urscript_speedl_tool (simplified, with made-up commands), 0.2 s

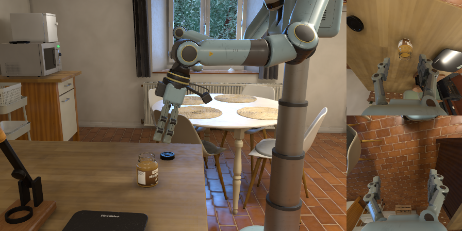R 33 231 1640, 0 100 0, -9 0 -100, 104. L -35 269 822, -30 95 -4, 13 0 -99, 68. Camera 412, 0 25 97, 100 0 0

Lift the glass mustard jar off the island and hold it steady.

right: speedl(in_tool([0.000, 0.000, 0.000, 0.00, 0.00, 0.00]), a=5)
right: rq_move(0)
left: speedl(in_tool([-0.051, 0.021, 0.105, -0.02, -0.13, -0.08]), a=5)
left: rq_move(88)
